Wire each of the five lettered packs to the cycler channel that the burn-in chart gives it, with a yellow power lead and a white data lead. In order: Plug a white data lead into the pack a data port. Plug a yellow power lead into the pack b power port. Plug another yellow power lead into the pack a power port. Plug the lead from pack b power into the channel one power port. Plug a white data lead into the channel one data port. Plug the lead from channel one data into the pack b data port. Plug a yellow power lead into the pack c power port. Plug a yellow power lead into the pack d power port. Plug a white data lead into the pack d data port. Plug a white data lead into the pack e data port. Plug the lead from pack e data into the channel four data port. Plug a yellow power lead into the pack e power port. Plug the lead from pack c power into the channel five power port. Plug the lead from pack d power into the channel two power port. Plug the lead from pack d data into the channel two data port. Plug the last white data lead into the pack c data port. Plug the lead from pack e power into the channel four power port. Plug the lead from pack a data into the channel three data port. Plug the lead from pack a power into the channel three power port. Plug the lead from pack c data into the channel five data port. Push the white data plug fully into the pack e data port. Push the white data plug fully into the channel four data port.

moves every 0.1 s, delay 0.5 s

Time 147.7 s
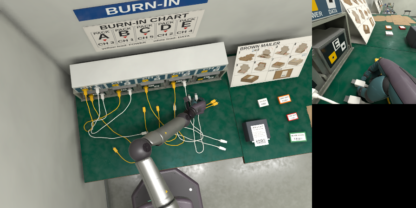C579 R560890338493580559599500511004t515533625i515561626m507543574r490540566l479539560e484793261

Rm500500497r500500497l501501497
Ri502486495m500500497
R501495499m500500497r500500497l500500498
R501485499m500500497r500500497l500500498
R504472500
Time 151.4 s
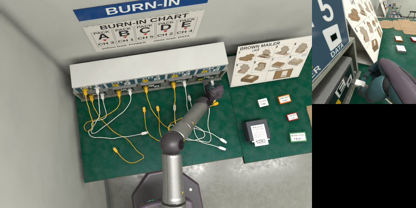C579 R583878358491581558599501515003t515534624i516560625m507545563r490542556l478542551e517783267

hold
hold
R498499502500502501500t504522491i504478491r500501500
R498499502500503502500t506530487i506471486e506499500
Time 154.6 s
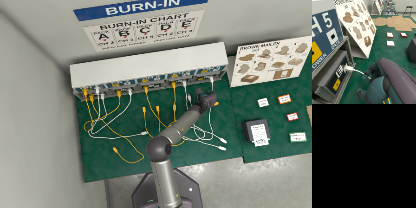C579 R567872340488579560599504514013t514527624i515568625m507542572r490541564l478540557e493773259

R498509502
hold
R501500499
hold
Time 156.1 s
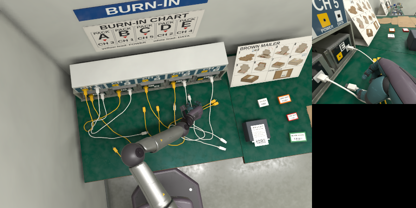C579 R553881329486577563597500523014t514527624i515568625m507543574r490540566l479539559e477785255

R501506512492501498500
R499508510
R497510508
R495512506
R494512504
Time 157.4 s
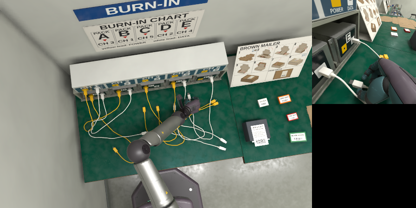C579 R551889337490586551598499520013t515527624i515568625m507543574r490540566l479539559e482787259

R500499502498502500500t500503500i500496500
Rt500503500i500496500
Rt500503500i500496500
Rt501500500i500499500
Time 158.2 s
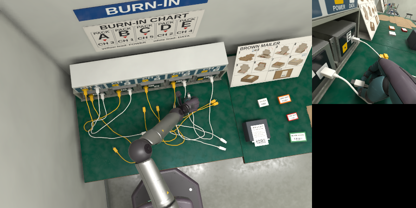C579 R550889339492588547599500516005t514533624i515561626m507543574r490540566l479539559e484785259

R501479499m500500497r500500497l501501497
R501466499502500501500m500500497
R501455498505500501500m500500497r500500497l500500498
R500445499509500501500m500500497r499500497l500500498
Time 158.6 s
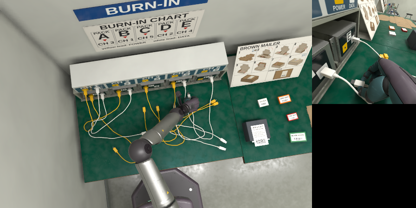C579 R550889339492588547599500516003t515534624i516560625m507544571r491540563l479539558e484785259

R498438500512500502500
R494434503513500502500m500500497r500501498l500501498
R490435507511500502500
R487442512507500501500
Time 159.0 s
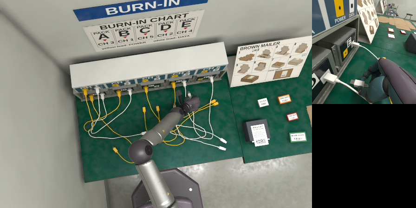C579 R550879339492587549599501516003t515534624i517560625m507544568r491540560l479540554e485776257

R487451517m500501498r499501499l500501499
R489470522e509486495
R492486523
R497497516r500502499
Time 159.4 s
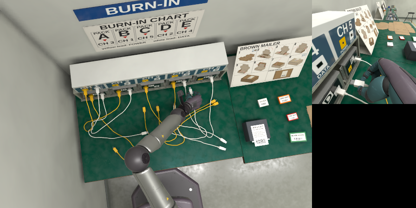C579 R548856340490578561599500516003t515534624i517560625m507544564r490541557l479540552e481763249

hold
hold
hold
hold
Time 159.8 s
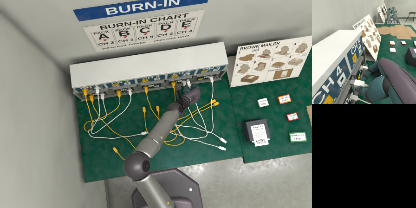C579 R544844348490577563599500516003t515534624i517560625m507545563r490541557l478541551e484757246

hold
hold
R500501502500502501500
R499501504501504501500
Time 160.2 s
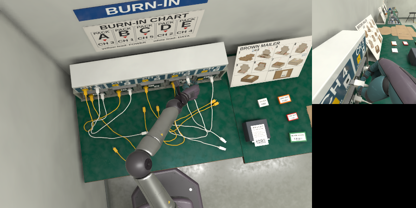C579 R544843350490577563599500516003t515534624i517560625m507545562r490543556l478541551e484757247

R499501506
R499500506
R499499506500501501500
R499499506500502502500
R498499506500503502500
R498499506500503503500
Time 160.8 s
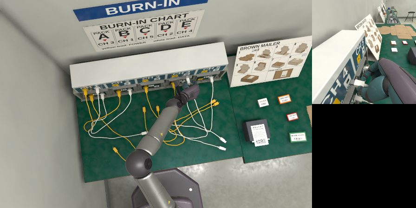C579 R543844351491576564599501513003t515534624i517560625m507545562r490543556l478541551e483759247

R497498505
hold
hold
hold
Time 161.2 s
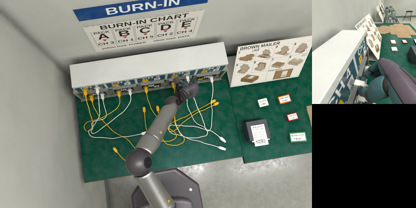C579 R543844353491576564599502511003t515534624i517560625m507545562r490543556l478541551e484760249

R499499501500500500500t504522492i503477491m500500501
R499499502t505529487i505470485
R498499504500501501500t505529487
R497499505500502502500t505529487i504468484
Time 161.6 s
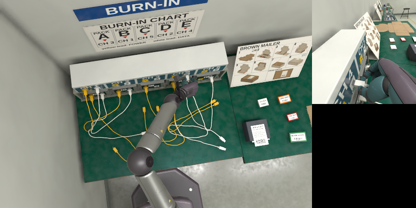C579 R543844354491576564600504508003t514534624i517560625m507545562r490543556l478541551e485760249

R496499506500502503500m500500499
R496499508500502503500t507529487
R495499509501502503500
R495499510
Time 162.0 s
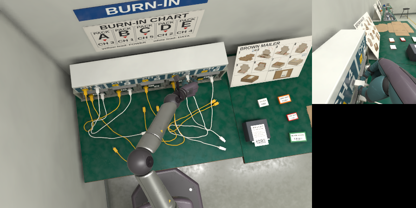C579 R543844354492576564600504508002t513536623i517560625m507545563r490543556l478541551e486760249

hold
hold
hold
R498500502500499500500t508522491i504475489
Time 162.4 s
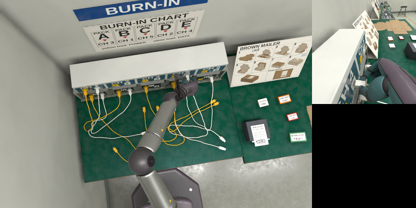C579 R542843355492577564600507504001t512536623i517560626m507545562r490543556l478541551e487760250

R500500500500500500500t503508498i501491497
R500500499t500499500i501501500
R501499498t500497500i501503500
R502493491t500495500i500504500
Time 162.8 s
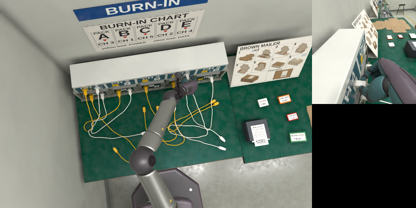C579 R542843356492576564600508502001t511536623i516560626m507545562r490543556l478541551e487760250

R504486481499498500500t502492500i499505499m500499505r500498504l500500503
R509482472495491499500t503494501m500499506r500499503l500499503
R515485469489484498500i499501500m500500506r500498506l501498506
R522495471484476497500m499500506r500500504
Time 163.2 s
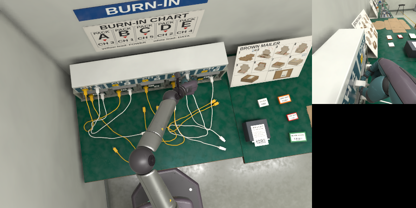C579 R542843356492576564600508502005t511534623i516563626m507545562r490543556l478541551e487760250

R524505475481472495500t501500500m499500505r500500504l500500503
R525511481480469493500m500499503r500500502l500500502
R523513485481469491500m500500502r500500502
R522514487482469489500
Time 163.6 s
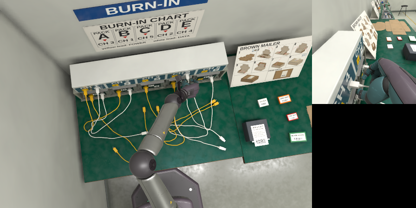C579 R544839348488580559599507511014t514527624i515568625m507544568r490541560l478540555e492750245

R520515488483469488500r500499501l500500501
R519515489484469486500r500499501
R518516489485469485500r500499501
R517515489487469483500
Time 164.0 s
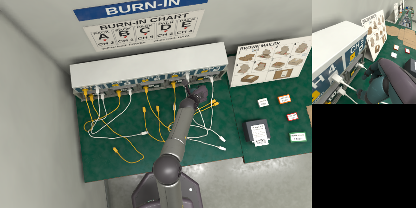C579 R552843340479592532590506543013t515527624i515567625m506543573r490541564l478539559e516741243

R516516488489469482500
R516516488491469481500e515505502
R516517487492470480500
R515517487494470480500
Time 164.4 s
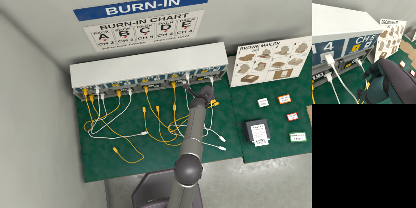C579 R560848335488599505568505573013t515527624i515567625m506543574r490540566l478539560e531742243

R515519486496470479500
R515522487498469479500
R515525487500469479500
R514528488502469480500e438535531
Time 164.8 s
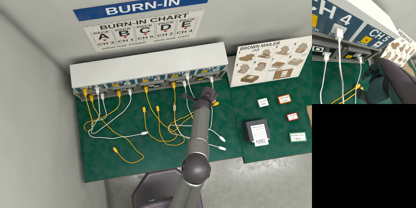C579 R567854331512599492537503593013t515527624i515567625m506543574r490540566l478539560e536744243

R513529490504470480500e439548534
R513530494506472480500e453556532
R512532498507475482500e468560529
R511531500506481487500e484554523
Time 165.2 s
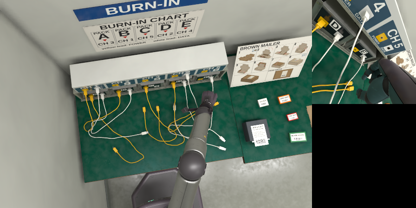C579 R573862327539592498500501600013t515527624i515567625m506543574r490540566l478539560e527747248

R509529501504487491500
R505519501
R502509500502497498500
hold
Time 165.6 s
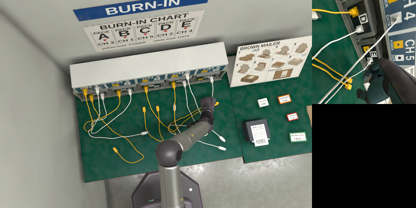C579 R578873325557580520466500594013t515527624i515567625m506543574r490540566l478539560e510765260

hold
hold
hold
hold
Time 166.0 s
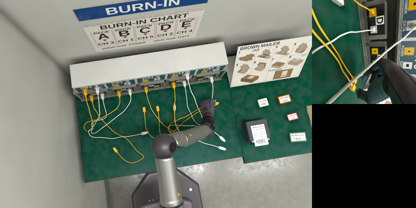C579 R581880326560574530455500589013t515527624i515567625m506543574r490540566l478539560e508777264

hold
R500500499
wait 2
R505502500499500502500
R511505501498500503500
R516507502497500504500
R517507503497500505500
R517507502498500504500
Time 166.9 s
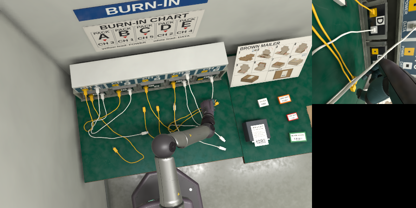C579 R581881326560574531455500589013t515527624i515567625m506543574r490540566l478539560e508777264

R516508502
R512510501
R508511500
R504508498
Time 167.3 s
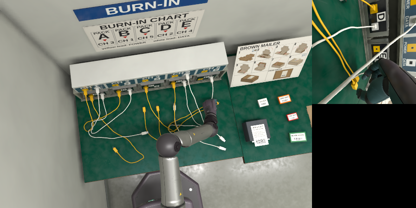C579 R585883327557577528455501589013t515527624i515567625m506543574r490540566l478539560e515777265

R503506495
R503504494
R503504493
hold
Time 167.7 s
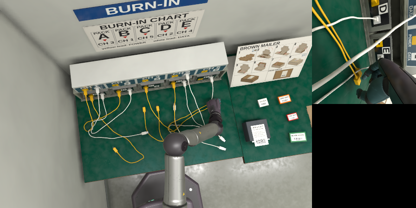C579 R590887328555579527455500589013t515527624i515567625m506543574r490540566l478539560e520780266

hold
R502503497
Ri501496499
Ri501495499
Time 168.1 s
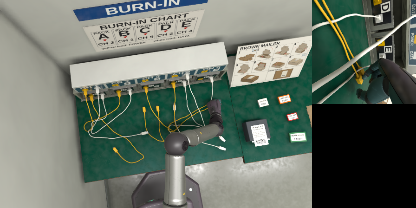C579 R590888327555579528455500589014t515527624i514568626m506543574r490540566l478539560e521781266

hold
Ri501494499
R503503495
R504502492
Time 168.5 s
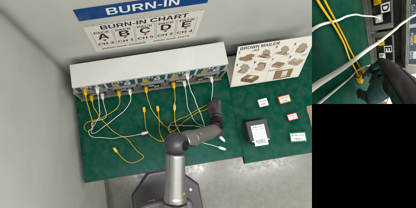C579 R590888326555579529455499589015t515527624i514570626m506543574r490540566l478539560e521782266

R505502490i501493499
R505502490i502491499
R505502491
R505502491i502490499
R504501492
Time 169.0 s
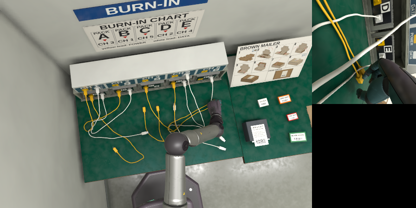C579 R590888326555579529454499589015t515527624i514570625m506543574r490540566l478539560e521782266

R500499496
R498497499
R496496502
R494495505i500498499
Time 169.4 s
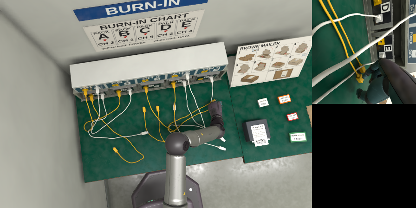C579 R592888324555579529455499589013t515527624i515567625m506543574r490540566l478539560e522781266

R493496507i500502500
R494498506i499505500
R497499503i499505501
hold
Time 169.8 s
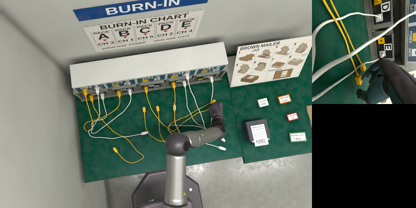C579 R592887323555579528455500589011t515527624i516562625m506543574r490540566l478539560e522780266

hold
hold
R500500499501506499500
R499502499501512498500
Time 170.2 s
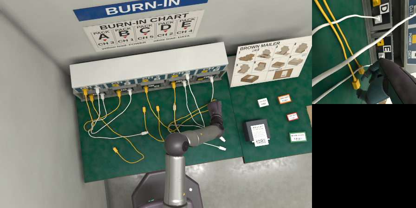C579 R590887325555579528455500589012t515527624i516564625m506543574r490540566l478539560e520780266

R498503498501516497500
R498504498501516496500
R499506498501511497500
R499508498
hold
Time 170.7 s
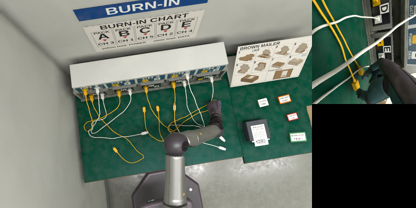C579 R590887325556578526458500591013t515527624i515566626m506543574r490540566l478539560e518780266

R500503499
hold
hold
hold
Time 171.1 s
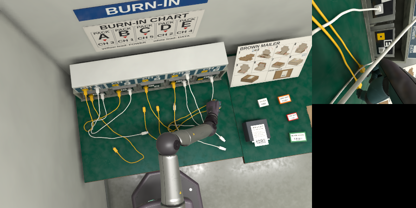C579 R590889324563576517474500597013t515527624i515566626m506543574r490540566l478539560e511784266

R500499499501502499500t500505500i500495500
R500500499501503498500
Rt500505500i500494500
R500500499501501498500t500504500i500494500
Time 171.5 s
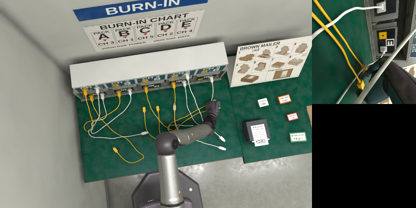C579 R590890324563576516474500597013t515527624i515566626m506543574r490540566l478539560e511785267

Rt500504500i500498500
Rt501503499i501495498
R500499500500500500500t501509497i502490496m500500498r500501498l501500498
Rt502514495i503485494m500500497r500500497
Rt501515495i502486495m500500497r500500497l501500497
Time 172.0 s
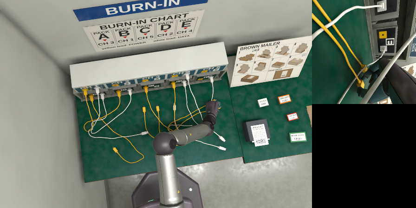C579 R590890324565575515477500597005t515532624i515561626m506543574r490540566l478539560e508786267

R501498499m500500497r500500497
R501489499m500500497r500500497l501500498
R501478498500499500500m500500497r500500497l500500498
R500467498497491499500t502514495m500500497r500500497l500500498e510467493
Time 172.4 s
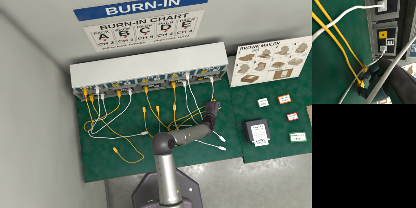C579 R590890324565574516477500597004t515532624i516559625m506544573r490540565l479539559e508787267

R500461497494482498500e519458490
R497461500492473497500m500500497r500501497l500501498e525457488
R492466503490468496500e524464488
R484479509490465494500t502514496m500500497l500501498
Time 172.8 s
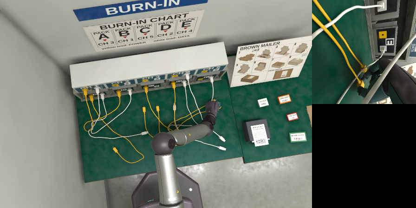C579 R590888324565574516477500597003t515533624i516559625m506544569r490540561l479540556e508784266

R479491514490464493500
R477501516491464492500m500501498r499501499l500501499
R477505517492464491500
R478506517493464491500
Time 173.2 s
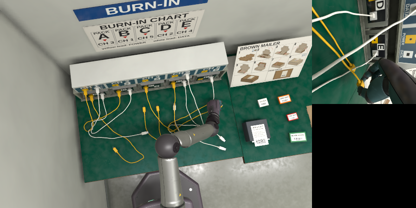C579 R589875325563573526455507589003t515533624i516559625m506544566r490541558l479540553e515770262

R478506519494464490500r500502499
R480506521496464489500
R480505524497464489500
R482504527498467489500
